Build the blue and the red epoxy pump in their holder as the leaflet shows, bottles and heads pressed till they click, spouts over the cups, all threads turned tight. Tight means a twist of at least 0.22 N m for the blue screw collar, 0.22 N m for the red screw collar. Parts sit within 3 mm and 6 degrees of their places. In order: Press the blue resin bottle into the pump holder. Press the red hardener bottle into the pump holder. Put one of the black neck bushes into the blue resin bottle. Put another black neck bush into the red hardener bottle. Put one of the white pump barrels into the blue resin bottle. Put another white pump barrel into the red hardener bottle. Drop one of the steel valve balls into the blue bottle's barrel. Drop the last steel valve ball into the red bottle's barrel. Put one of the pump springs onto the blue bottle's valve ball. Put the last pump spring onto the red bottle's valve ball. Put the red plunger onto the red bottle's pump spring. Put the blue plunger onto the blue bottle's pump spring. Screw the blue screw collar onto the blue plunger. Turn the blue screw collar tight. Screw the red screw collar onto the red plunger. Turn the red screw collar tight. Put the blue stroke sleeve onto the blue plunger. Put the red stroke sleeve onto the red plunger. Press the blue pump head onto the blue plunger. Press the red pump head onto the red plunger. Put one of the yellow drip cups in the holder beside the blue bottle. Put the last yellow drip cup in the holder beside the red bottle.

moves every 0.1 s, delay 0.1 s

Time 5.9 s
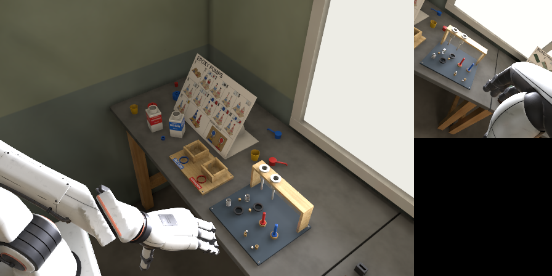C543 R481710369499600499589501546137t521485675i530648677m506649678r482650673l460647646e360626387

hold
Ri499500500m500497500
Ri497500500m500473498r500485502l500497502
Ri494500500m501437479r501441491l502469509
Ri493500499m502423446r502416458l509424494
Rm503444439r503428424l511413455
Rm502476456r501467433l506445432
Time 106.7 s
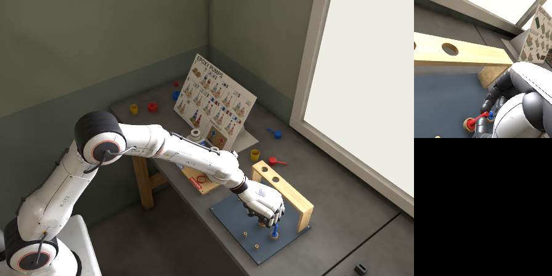C543 R550770434506600498597493478000t525552654i526578656m509561602r486557591l470556582e440643402

R499478500t501508497i501492497m500500495r500500496l501501496
R493467508500498500500r500501496
R484462521500496500500m500500496r500501496l500501497
R476464532500495500500m500500496r500501496l500501497
R471466539500494500500
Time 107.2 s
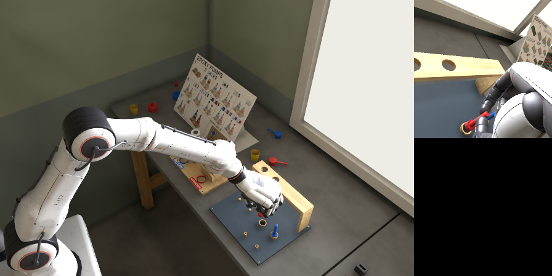C543 R546756441507600498598493482000t525552654i526578656m509561595r486558585l470557577e431636401

R469468541500494501500m500500496r500501496l500501497
R469469542500494501500
R469472543500493501500m500501497r499501497l500501498
R468474544500493501500m500502498r499502498
R467475544501493501500
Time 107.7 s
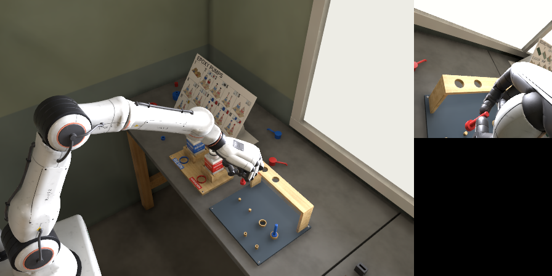C543 R531741461508600498599492492000t525552654i526578656m509562590r486559581l469559573e421632403

R466477545501493501500
R466483546500492501500
R466490547500492501500
R470499540501493501500
R480509526501496501500
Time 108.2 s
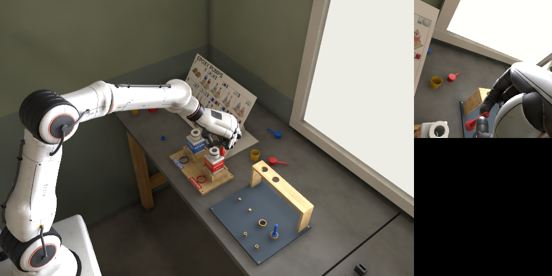C543 R512731489508600499599492507000t525552654i526578656m509563589r486560580l469559573e413631408

R489512514501498501500
hold
R499500499
hold
hold
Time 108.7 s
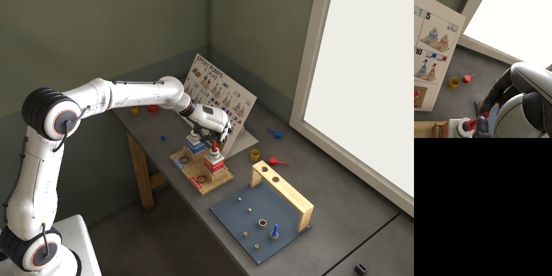C543 R508734495508600500599493510000t525552654i526578656m509563589r486560580l469559573e413632410

hold
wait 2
R499499497
hold
R500499498
hold
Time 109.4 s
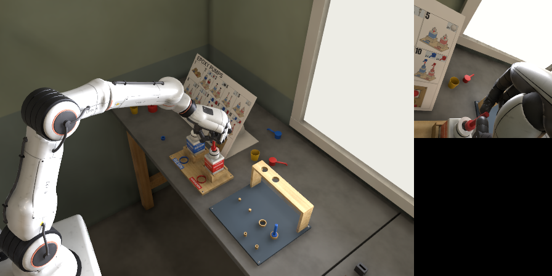C543 R508734494507600500599493510000t525552654i526578656m509563589r486560580l469559573e413632410

hold
R500500500500500499500
R500502502
R500504501500500499500
R500504499
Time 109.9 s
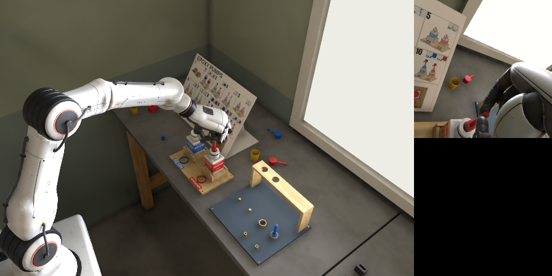C543 R509736495508600500599492510000t525552654i526578656m509563589r486560580l469559573e414632411

R500504498
R499504499
R499504499
R500504499
R500504498
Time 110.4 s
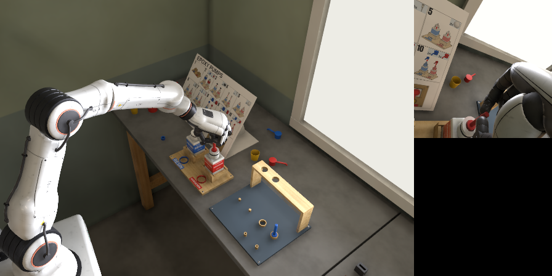C543 R509739495509600500599491510000t525552654i526578656m509563589r486560580l469559573e414633412

R500503498
hold
hold
Rt501507497i501494496r500501499
Rt501503499i501497499r500501500
Rt500499500i500501500r500499500
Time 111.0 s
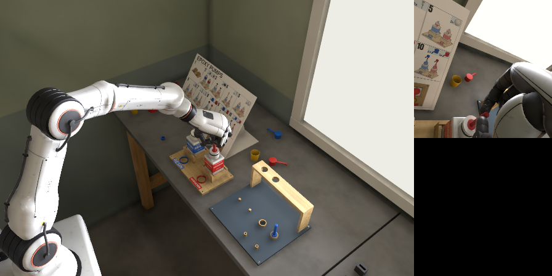C543 R509740495509600500599491510000t525552654i526578656m509563589r486560579l469559573e415633412

Rr500499500
Rt500498500i500502500
Rt500498500i500502500
Rt500495500i499505500m500500501r500500501l500500501
Rt500493500i499508500m500499508r500497504l501498505
Rt500496500r500498509l500498504
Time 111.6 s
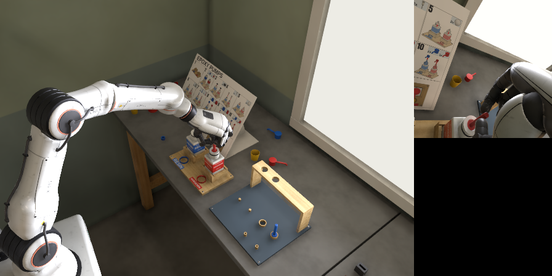C543 R509740495509600500599491510006t524546654i525584657m509563591r486559581l469558574e415633412

Rt500499500m500500509r500499507l501498508
Rm499500508r500500504l501499506
Rm499499507r500500503l501499506
R499498498m500500503r500500503
R499486498m500500503r500500503
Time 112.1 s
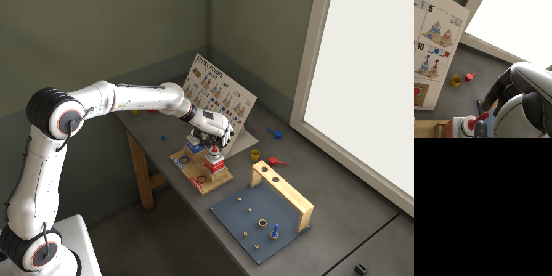C543 R509740495509600500599491510009t524545654i525589657m509562603r486557590l470556583e415633412

R500471498r500500503l500500501
R507468488500502500500r500500503
R516478474500504500500
R526494462500507500500
R531507455500509501500
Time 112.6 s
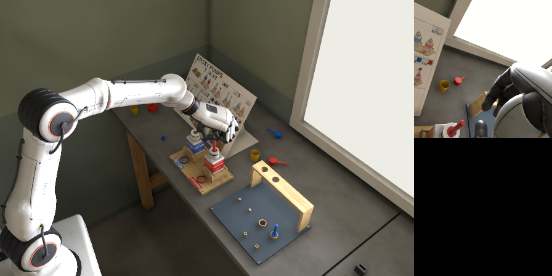C543 R515729485509600500600491503009t524545654i525589657m509562605r486557594l469556584e413630406

R532517453500509501500
R532519452500509500500
R532519451499509499500
R532519452499509499500
R532519453500509500500
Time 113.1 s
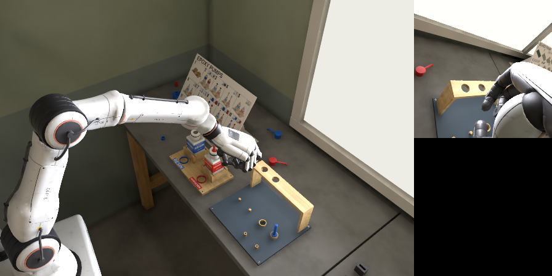C543 R531738462507600498599493489009t524545654i525589657m509562605r486557594l469556584e419631403

R532520452500510500500
R532520452499510499500
R531521453499509499500
R531522453499509499500
R531522455500509499500
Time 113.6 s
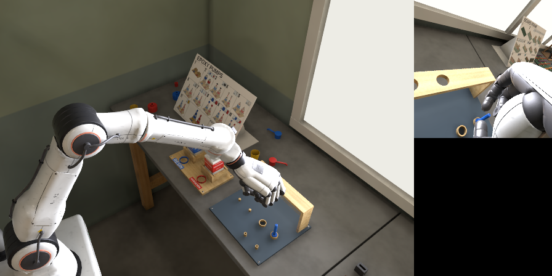C543 R548749437505600497596494472009t524545654i525589657m509562605r486557594l469556584e431636400

R525520463500507499500
R518517472499505498500
R509510485499503498500
R503503496
hold
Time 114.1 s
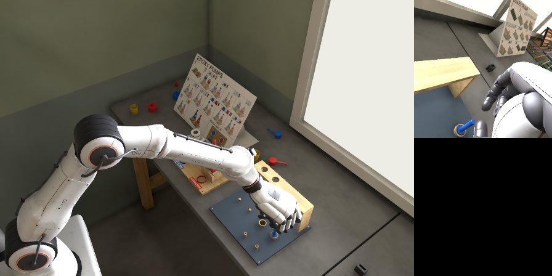C543 R559758422506600497592493462009t524545654i525589657m509562605r486557594l469556584e441642398

hold
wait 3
R499499500
hold
hold
R499508500
